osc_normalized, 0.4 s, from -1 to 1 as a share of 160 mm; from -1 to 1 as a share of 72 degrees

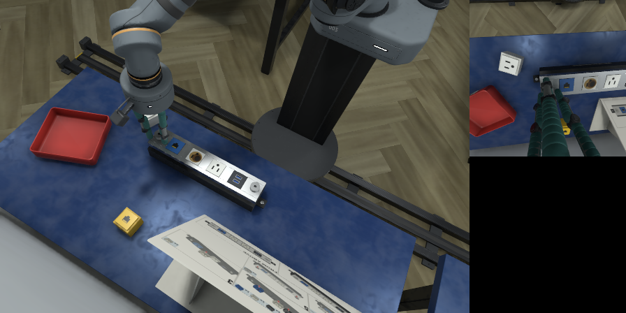R 607 -278 79, 1 0 -100, -64 77 0, 31. Camera 916 53 751, -46 -18 -87, -49 87 8

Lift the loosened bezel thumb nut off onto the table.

[0.000, 0.000, 0.000, 0.004, -0.002, -0.368, 0.73]
